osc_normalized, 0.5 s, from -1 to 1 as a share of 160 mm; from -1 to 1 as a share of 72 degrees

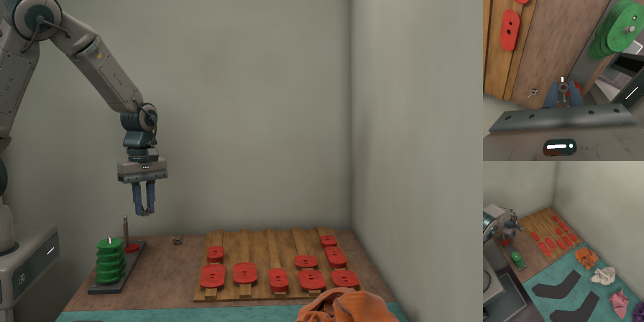R 397 169 129, 0 1 -100, -85 -52 0, 20. Base. Camera 648 -1321 478, -1 99 -16, 100 0 -3

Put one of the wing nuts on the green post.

[-0.319, -0.491, -0.005, 0.002, -0.005, 0.611, 0.81, 0.000, 0.000, 0.000]
